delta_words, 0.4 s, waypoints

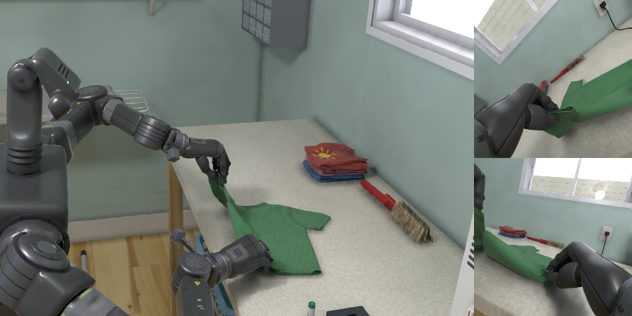R 66 740 1127, 33 66 67, 75 -62 24, 0, tips 15 40 125, 21 54 126, 4 50 127, -13 47 122, -28 49 109. L -19 645 1333, 36 92 15, -87 39 -29, 0, tips 14 -40 125, 22 -51 126, 4 -50 126, -12 -47 122, -28 -48 110. Base. Camera 1638, 1 40 92, 100 -3 0

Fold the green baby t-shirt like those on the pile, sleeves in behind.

R left 8 down 3 near 8 tipnear 1 ccw 1 tipright 3t503521492i499488496m501492496r500500500l500500500 L left 20 down 13 near 3 tipnear 2 ccw 1 tipleft 4 open 1t502480492i498511495m500506497r500500500l500500500 B500500500
